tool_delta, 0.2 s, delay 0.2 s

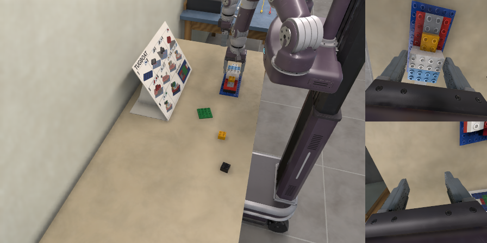R 245 822 1447, 0 100 -1, -27 -1 -96, 72. L 271 870 1227, 0 100 0, -97 0 25, 72. Base. Camera 954, 1 71 71, 100 -2 0

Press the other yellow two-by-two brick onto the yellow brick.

R500500500 L518499472500501500500 B500500500
